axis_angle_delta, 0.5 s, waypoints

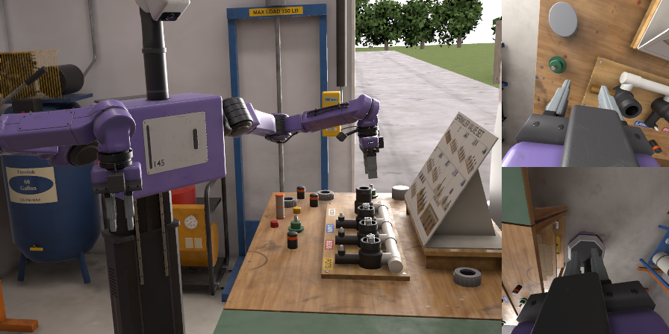R 390 -310 187, 0 0 -100, -50 -86 0, 23. L 305 618 103, 7 6 -100, 73 -68 1, 55. Base. Camera 1395 -799 553, -75 62 -23, 65 76 -4

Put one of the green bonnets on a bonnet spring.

right position: 0.0 0.0 0.0; rotation: -0.35 -0.42 -0.84 0.9
left position: -4.6 6.1 -4.0; rotation: -0.58 0.57 0.58 6.0
base: 0.0 0.0 0.0
